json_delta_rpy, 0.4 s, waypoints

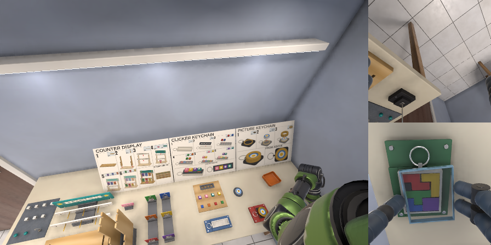R 281 -693 872, 5 -9 -99, 100 8 4, 55, tips 0 -37 146, 12 35 147, -12 36 147. L 93 580 977, 1 34 -94, -74 63 22, 126, tips 0 75 145, 12 -74 147, -12 -74 147. Base. Camera 113 -17 1751, 71 -13 -69, -18 -98 0

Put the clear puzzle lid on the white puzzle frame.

{"right": {"position": {"x": -8.2, "y": -8.3, "z": -8.2}, "rotation": {"roll": 6.5, "pitch": 2.7, "yaw": -4.4}, "grip": 0.32, "thumb": {"thumb_x": 0.0, "thumb_y": 2.0, "thumb_z": -0.3}, "index": {"index_x": 0.0, "index_y": -2.0, "index_z": -0.5}, "middle": {"middle_x": 0.0, "middle_y": -2.0, "middle_z": -0.2}}, "left": {"position": {"x": -0.2, "y": -0.2, "z": 0.0}}, "base": {"forward": -0.1, "left": -0.1, "turn_left": 0.0}}
